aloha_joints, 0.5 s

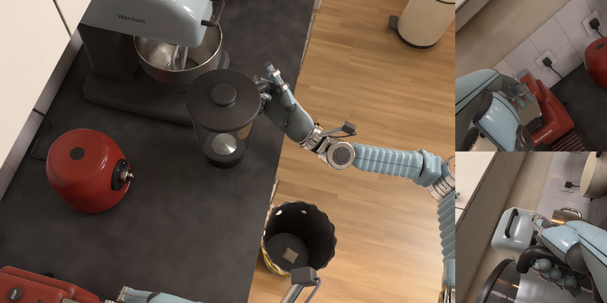R joints -5 74 24 108 132 24 51, 584 -497 1107, 64 58 51, 64 -76 5, 0, tips 56 137 65, 24 79 79, 6 81 82, -13 78 75, -31 83 83. L joints 127 30 -35 71 51 -115 51, 598 -38 1230, 0 0 -100, -100 0 0, 108, tips 16 -23 126, 25 -155 127, 6 -155 127, -11 -156 122, -28 -156 103. Torso joints 233. Camera 525 -14 1847, 9 -42 -90, -97 -25 2
[2.210, 0.522, -0.616, 1.237, 0.890, -2.010, 0.887, 1.00, 0.016, -0.023, 0.126, 0.025, -0.155, 0.127, 0.006, -0.155, 0.127, -0.011, -0.156, 0.122, -0.028, -0.156, 0.103, -0.088, 1.287, 0.424, 1.890, 2.306, 0.420, 0.885, 0.00, 0.056, 0.137, 0.065, 0.024, 0.079, 0.079, 0.006, 0.081, 0.082, -0.013, 0.078, 0.075, -0.031, 0.083, 0.083, 0.233]

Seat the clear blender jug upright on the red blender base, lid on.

[2.208, 0.524, -0.615, 1.241, 0.891, -2.011, 0.889, 1.00, 0.016, -0.023, 0.126, 0.025, -0.155, 0.127, 0.006, -0.155, 0.127, -0.011, -0.156, 0.122, -0.028, -0.156, 0.103, 0.273, 1.442, 0.087, 1.905, 2.538, 0.734, 0.743, 0.00, 0.056, 0.137, 0.065, 0.024, 0.078, 0.076, 0.006, 0.080, 0.081, -0.013, 0.078, 0.073, -0.031, 0.083, 0.083, 0.233]
